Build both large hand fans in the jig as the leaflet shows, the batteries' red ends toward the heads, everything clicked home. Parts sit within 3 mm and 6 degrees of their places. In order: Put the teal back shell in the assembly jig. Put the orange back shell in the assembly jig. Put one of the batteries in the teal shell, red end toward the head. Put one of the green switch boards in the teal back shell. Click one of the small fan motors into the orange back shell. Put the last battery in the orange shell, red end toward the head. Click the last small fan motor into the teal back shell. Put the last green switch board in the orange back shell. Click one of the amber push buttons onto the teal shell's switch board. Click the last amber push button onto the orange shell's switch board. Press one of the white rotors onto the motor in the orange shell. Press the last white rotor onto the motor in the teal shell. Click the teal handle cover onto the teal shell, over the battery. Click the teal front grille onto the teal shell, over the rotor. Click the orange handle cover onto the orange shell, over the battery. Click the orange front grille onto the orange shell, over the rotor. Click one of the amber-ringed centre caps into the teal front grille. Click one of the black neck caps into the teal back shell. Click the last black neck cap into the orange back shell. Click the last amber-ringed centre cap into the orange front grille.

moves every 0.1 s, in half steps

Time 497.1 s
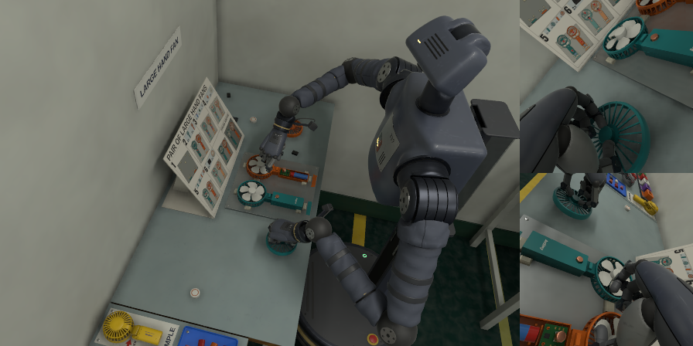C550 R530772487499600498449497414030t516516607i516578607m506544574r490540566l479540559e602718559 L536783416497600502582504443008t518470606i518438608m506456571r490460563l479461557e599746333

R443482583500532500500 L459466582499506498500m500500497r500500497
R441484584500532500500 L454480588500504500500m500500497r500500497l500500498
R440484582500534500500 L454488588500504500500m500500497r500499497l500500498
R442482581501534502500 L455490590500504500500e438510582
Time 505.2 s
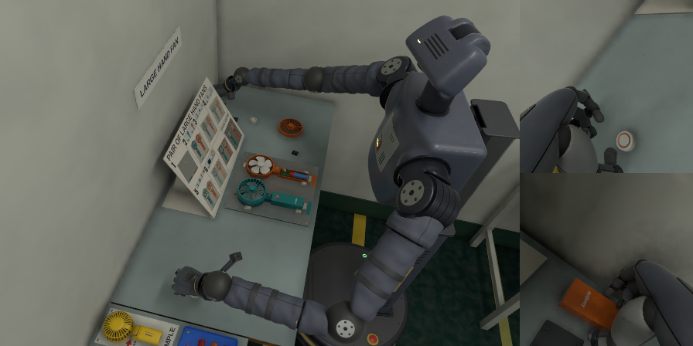C550 R470789575492600502402491520030t515516625i515578625m506544574r490540566l479540559e566718540 L470782370497600502582503443023t517480606i516427608m506456574r490460566l478461560e565730329

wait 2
R500500500t500505500i500495500
R500502500
Rt500505500i500495500
Rt500505500i500495500
Rt500500499i500499500
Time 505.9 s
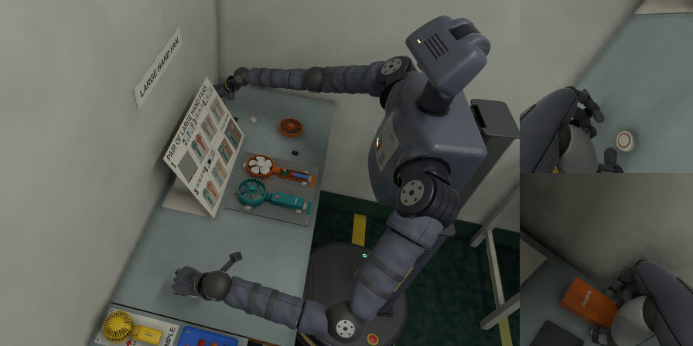C550 R470789575492600502402491520023t515520625i515573625m506543574r490540566l479540559e566718540 L470782370497600502582503443023t517480606i516427608m506456574r490460566l478461560e565730329

Rt500509498i501491498m500500499r500500499l500500499
Rt501519495i502481495m500500497r500500497l500500497
R502496499t502526493i503475493
R510476499500498500500m500500497r500500497l500500497
